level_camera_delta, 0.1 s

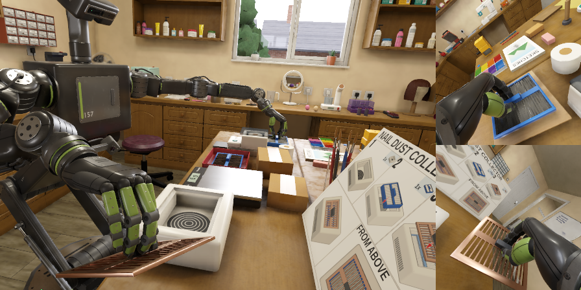R -91 243 319, 38 84 -39, 82 -50 -28, 9, tips 16 33 123, 20 57 127, 4 57 126, -12 49 122, -28 51 109. L 313 341 1307, 4 99 -12, -98 6 20, 7, tips 15 -35 125, 21 -58 125, 4 -58 126, -13 -53 122, -28 -54 109. Base. Camera 394, 2 30 96, 100 -6 0

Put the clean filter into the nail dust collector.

R501500500500500500491t503514495i499488496m500497499l500500500 L501484501500500500493t501485495i500507498m500505498r500501499l500500500 B500500500
